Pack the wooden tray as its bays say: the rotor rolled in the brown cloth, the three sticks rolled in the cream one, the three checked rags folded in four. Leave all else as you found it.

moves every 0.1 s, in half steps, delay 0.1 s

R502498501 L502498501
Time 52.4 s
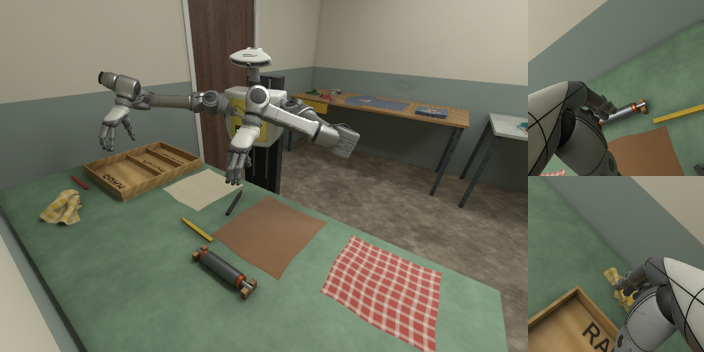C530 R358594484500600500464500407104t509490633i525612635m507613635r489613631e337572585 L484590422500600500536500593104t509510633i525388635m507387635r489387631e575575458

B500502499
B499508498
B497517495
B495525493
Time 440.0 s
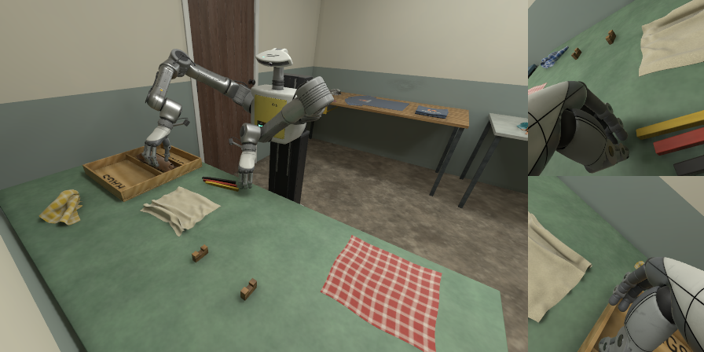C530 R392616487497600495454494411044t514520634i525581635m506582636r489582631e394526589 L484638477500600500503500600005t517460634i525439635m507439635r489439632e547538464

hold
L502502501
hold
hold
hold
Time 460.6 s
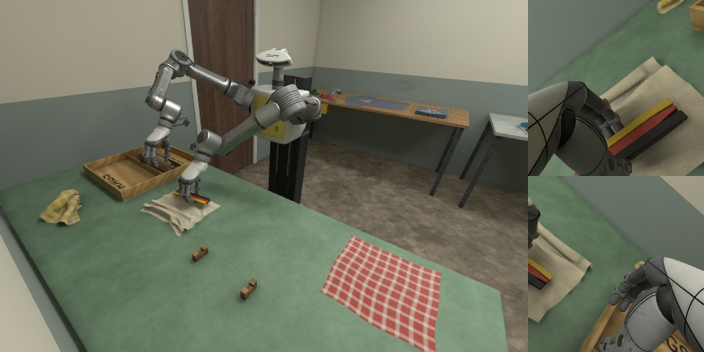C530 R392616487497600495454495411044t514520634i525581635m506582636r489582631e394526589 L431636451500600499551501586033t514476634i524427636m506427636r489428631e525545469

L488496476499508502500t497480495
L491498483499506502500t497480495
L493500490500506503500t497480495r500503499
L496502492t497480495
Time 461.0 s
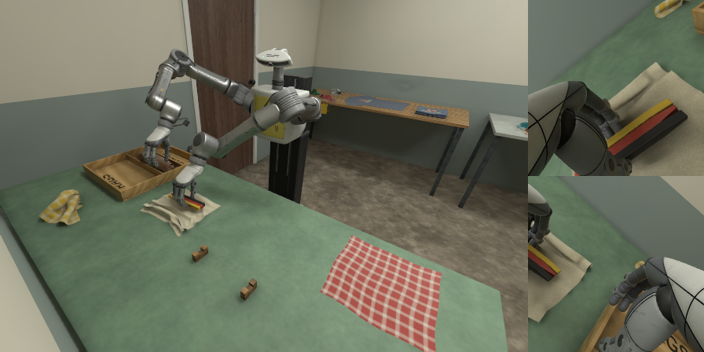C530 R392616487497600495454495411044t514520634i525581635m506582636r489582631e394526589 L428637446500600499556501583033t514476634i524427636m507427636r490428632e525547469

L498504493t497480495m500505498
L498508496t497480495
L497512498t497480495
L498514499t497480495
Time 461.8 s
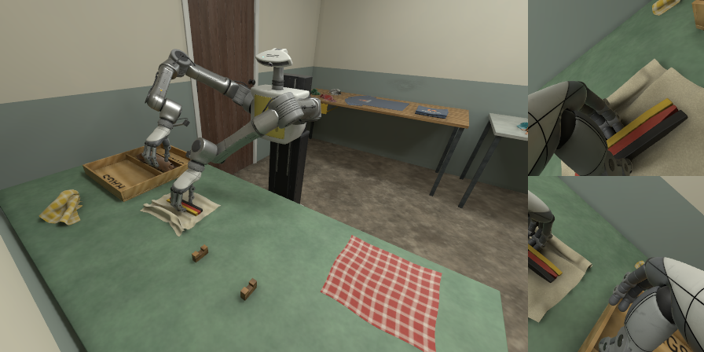C530 R392616487497600495454495411044t514520634i525581635m506582636r489582631e394526589 L427641443499600499557501582033t514476634i524427636m507427635r489428631e524551468

Lt502479495
Lt502479495m499507498
Lt502479495
Lt502479495
Lt502479495
Lt502479495
Lt502479495
Lt502479495
L502498501t502479495
Lt502479495
Lt502479495
Lt502479495
Lt502479495
Lt502479495
Lt502479495
Lt502479495
Lt502479495
Lt502479495
Lt502479495
Lt502479495
Lt502479495
Lt502479495
Lt502479495
Lt502479495
Lt502479495
Lt502479495
Lt502479495
Lt502479495
Lt502479495
Lt502479495
Lt502479495
Lt502479495
Lt502479495
Lt502479495
Lt502479495
Lt502479495
L500494497t502479495
L499492494t502479495
L496494495t502479496
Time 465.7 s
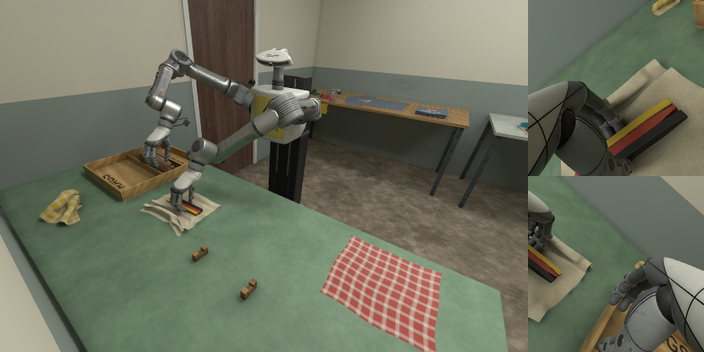C530 R392616487497600495454495411044t514520634i525581635m506582636r489582631e394526589 L426641443499600499557501582033t514476634i525427636m506427636r488428631e524551468

L496498495t502479496
L498502496t502478495m500507498
L500502497t502478495i499513497m500508498
Lt502477495
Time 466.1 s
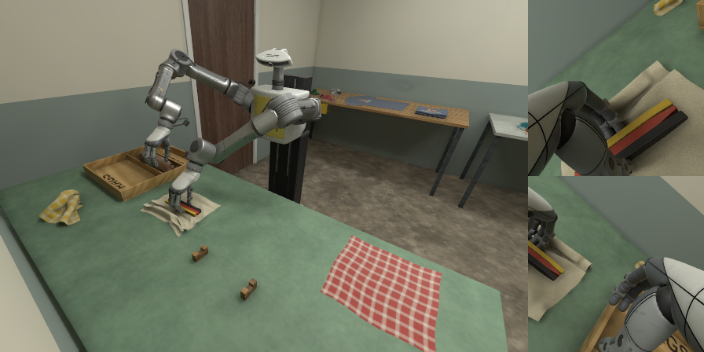C530 R392616487497600495454495411044t514520634i525581635m506582636r489582631e394526589 L425641442499600499557501582033t514476634i525427636m506428636r488428631e523552468

Lt502477494
Lt502477494m500508497
Lt502477494
Lt502477494
Lt502477494
Lt502477494
Lt502477494
Lt502477494
Lt502477494
Lt502477494
Lt502477494
Lt502477494
Lt502477494
Lt502477494
Lt502477494
Lt502477494
Lt502479495i499511497m500507498r500501500
Lt501489498i500503499m500500499r500496500
Lt500500499i500494499m500492499r500494500
Lt499504500i500491500m500491500r500494500
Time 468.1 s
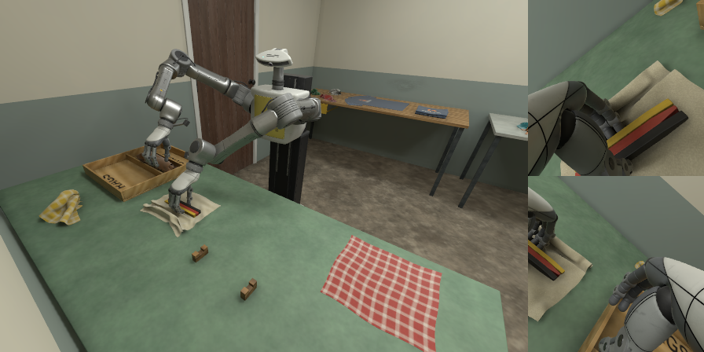C530 R392616487497600495454495411044t514520634i525581635m506582636r489582631e394526589 L425641441499600499557501582034t514476634i525426636m507426636r488426631e523552468

Lt499506500i500491500m500492500r500493500
Li500495500m500496500
Lt500502500i500499500
hold
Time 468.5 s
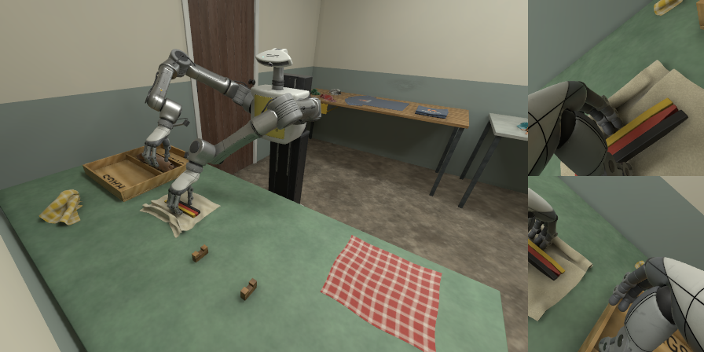C530 R392616487497600495454495411044t514520634i525581635m506582636r489582631e394526589 L425641441499600499557501582049t513481634i525417635m507417635r488418631e523552468

hold
Lt500499500
hold
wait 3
R518512486501502498500 L503484500
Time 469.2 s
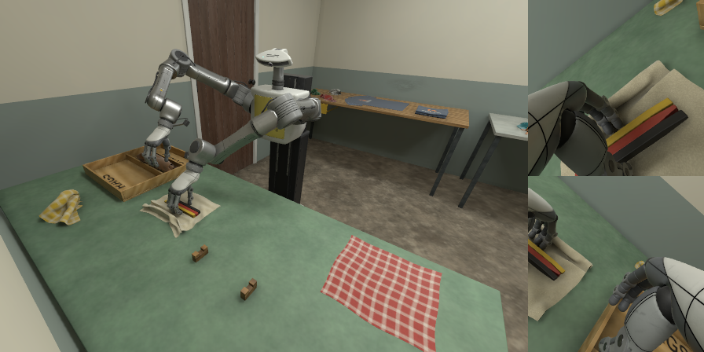C530 R392616487497600495454495411044t514520634i525581635m506582636r489582631e394526589 L425641441499600499557501582048t513481634i525417636m507417635r488417631e523552468

R532524472504502498500 L503472500i500501500m500501500e495482506
R538530467506502499500 L503470500e494480508
R536528470504502498500 L503476502e496488505
R534528473 L506484502e499496502
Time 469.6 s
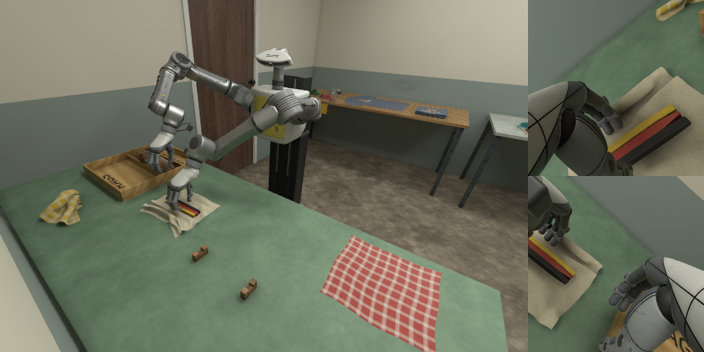C530 R398621482499600498453498412044t514520634i525581635m506582636r489582631e396528581 L425637441499600499557501582047t513481634i525418636m507418635r488417631e523549469

R531526473501500498500 L510490503500502500500e504498498
R531524473 L520496503e512500494
R532522474 L532498504501502498500
R531522476 L546500505501504498500
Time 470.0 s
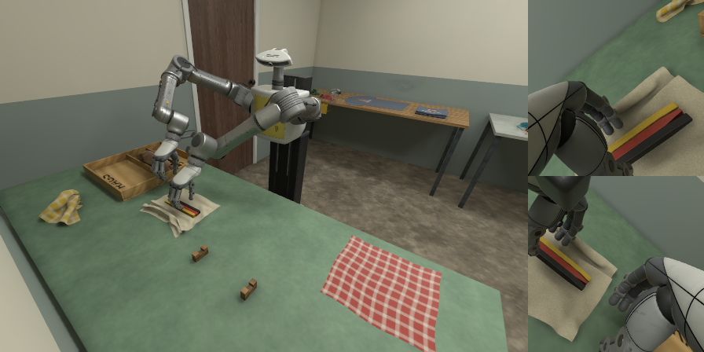C530 R404627476500600500453500412044t514520634i525581635m506582636r489582631e400531573 L428635442499600499558501581047t513481634i525418636m507418635r488417631e525547468

R527520478 L555498507
R529520479 L565500507500502500500
R527520481 L574500509500504500500i500501500r500501500
R525520481 L582500508501504498500t500499500
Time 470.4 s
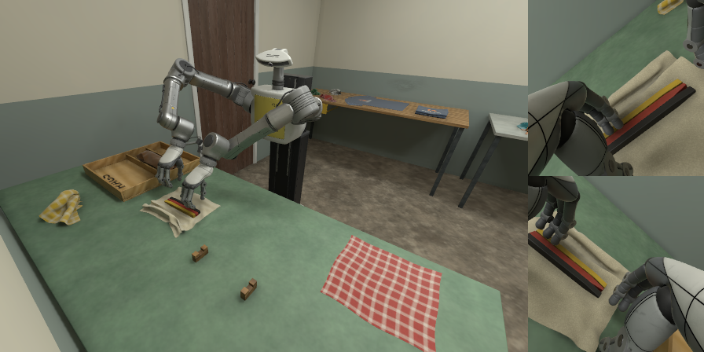C530 R410632471500600500453500412044t514520634i525581635m506582636r489582631e404534566 L440635443499600499560501580047t513481634i525418636m507418635r488417631e536545465

R523518483 L581498509e566486490
R515510491 L552498508
hold
hold
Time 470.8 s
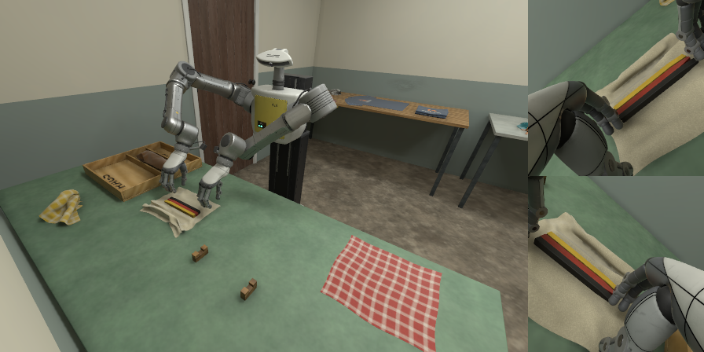C530 R414635467499600500453499412044t514520634i525581635m506582636r489582631e407537561 L454635444499600499561501579046t514480634i525419636m507418635r488418631e549543463

hold
hold
hold
hold
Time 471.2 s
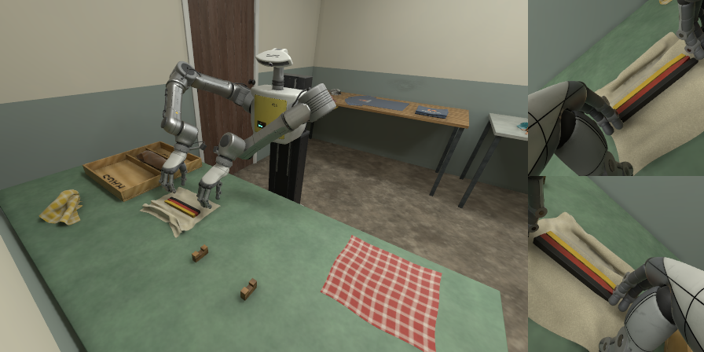C530 R414635467500600499453499412044t514520634i525581635m506582636r489582631e407537561 L453635444500600500561500579045t514480634i525419636m507418635r488418631e549543463

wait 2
R499504504 L500504500
R501510506 L498510499
R501514506 L497514498
R499514504 L498514499
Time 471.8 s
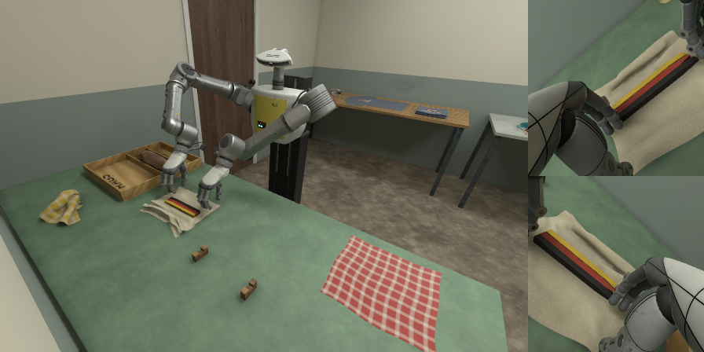C530 R414636468500600499453499412044t514520634i525581635m506582636r489582631e407537561 L453636444500600500561500579045t514480634i525419636m507418635r488418631e549543462

R500514503 L500514500
R502514504 L500514503
R502514504 L500514503
R500514503 L500512503
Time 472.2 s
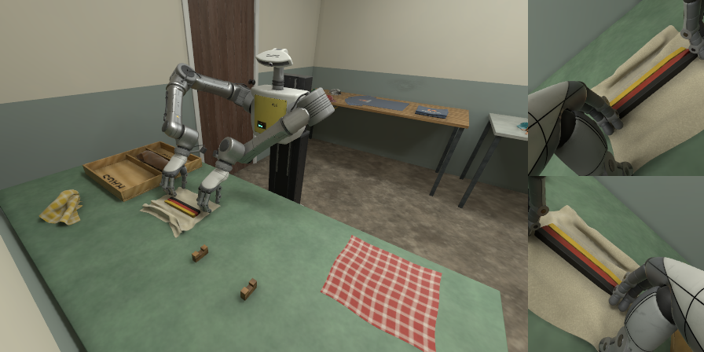C530 R413640468500600499453499412044t514520634i525581635m506582636r489582631e407539560 L453640443500600500561500579045t514480634i525419636m507418635r488418631e548546462

R500508503 L500508503
R500506503
Re506504492 Li500499500m500501500
hold
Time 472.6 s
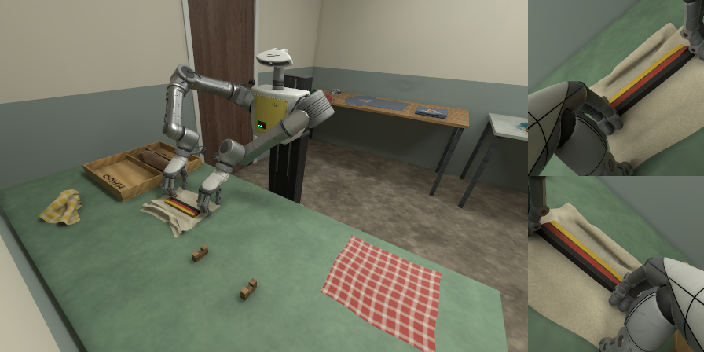C530 R414641468500600500453499412045t514520634i525581635m506582635r489582631e407540560 L453641443500600499561501579045t514480634i525419636m507418635r488418631e548548461

hold
Rt500503500i500498500m500498500r500498500 Lt500499500i500502500m500502500r500502500
Rt501506500i500495500m500495500r500495500 Lt501495500i500505500m500505500r500505500
Rt502509500i500492500m500491500r500491500 Lt501492500i500509500m500508500r500508500
